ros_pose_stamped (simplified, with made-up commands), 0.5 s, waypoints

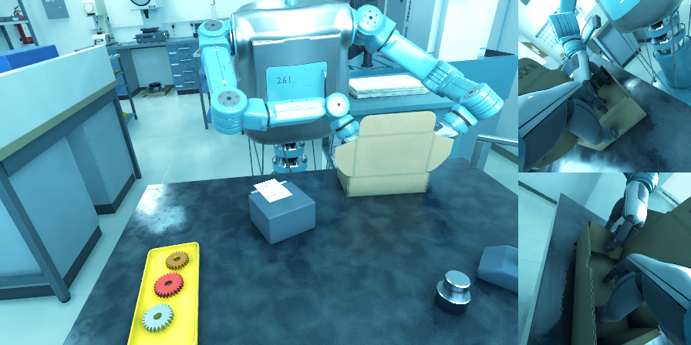R 409 133 17, -1 0 -100, 69 73 0, 37, tips 14 10 124, 15 81 125, 7 44 73. L 439 248 43, -1 -12 -99, 14 98 -12, 18, tips 15 -24 124, 16 -70 125, 7 -44 71. Base. Camera 1129 -250 477, -87 9 -48, 15 99 -8
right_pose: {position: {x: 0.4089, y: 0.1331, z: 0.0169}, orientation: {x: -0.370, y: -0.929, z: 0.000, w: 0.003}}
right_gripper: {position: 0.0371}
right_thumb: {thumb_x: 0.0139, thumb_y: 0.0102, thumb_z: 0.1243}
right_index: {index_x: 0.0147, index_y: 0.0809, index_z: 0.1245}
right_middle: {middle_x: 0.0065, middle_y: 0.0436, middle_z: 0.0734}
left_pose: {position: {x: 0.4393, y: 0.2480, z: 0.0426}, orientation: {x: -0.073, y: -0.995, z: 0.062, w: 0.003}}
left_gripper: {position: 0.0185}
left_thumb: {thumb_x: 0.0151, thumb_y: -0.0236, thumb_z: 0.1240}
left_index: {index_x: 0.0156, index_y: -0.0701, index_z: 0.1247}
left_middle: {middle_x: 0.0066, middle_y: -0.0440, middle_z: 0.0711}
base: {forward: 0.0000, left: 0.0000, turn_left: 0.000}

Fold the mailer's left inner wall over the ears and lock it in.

right_pose: {position: {x: 0.4087, y: 0.1300, z: 0.0048}, orientation: {x: -0.371, y: -0.929, z: 0.003, w: 0.001}}
right_gripper: {position: 0.0364}
right_thumb: {thumb_x: 0.0148, thumb_y: 0.0112, thumb_z: 0.1247}
right_index: {index_x: 0.0147, index_y: 0.0817, index_z: 0.1248}
right_middle: {middle_x: 0.0065, middle_y: 0.0436, middle_z: 0.0735}
left_pose: {position: {x: 0.4406, y: 0.2479, z: 0.0396}, orientation: {x: -0.073, y: -0.996, z: 0.044, w: 0.002}}
left_gripper: {position: 0.0000}
left_thumb: {thumb_x: 0.0163, thumb_y: -0.0352, thumb_z: 0.1226}
left_index: {index_x: 0.0165, index_y: -0.0624, index_z: 0.1238}
left_middle: {middle_x: 0.0067, middle_y: -0.0440, middle_z: 0.0686}
base: {forward: 0.0000, left: 0.0001, turn_left: 0.000}
